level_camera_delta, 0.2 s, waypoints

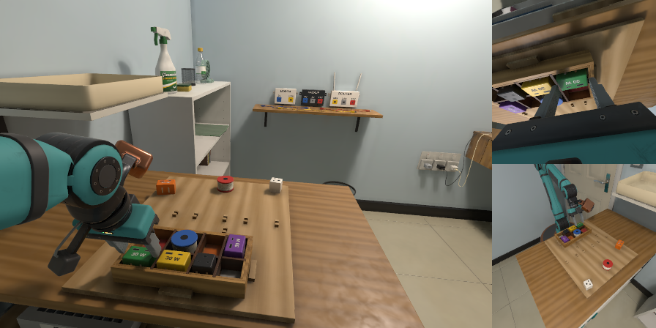R -193 332 388, 6 90 43, -99 0 13, 57. Camera 402, 1 37 93, 100 -3 0

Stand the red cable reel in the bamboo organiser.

R506477514
